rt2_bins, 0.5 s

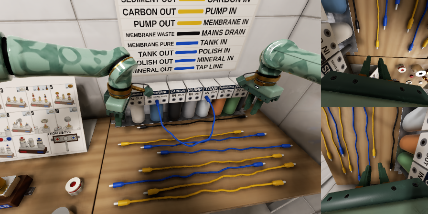R 588 -395 141, 0 -4 -100, 97 24 -1, 21. L 566 107 145, 7 18 -98, -98 17 -4, 21. Base. Head -5 39. Camera 202 -7 490, 77 -6 -63, -8 -100 0

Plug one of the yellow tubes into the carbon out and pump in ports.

0 128 122 73 135 128 91 206 126 134 71 129 134 166 205 128 128 128 128 128
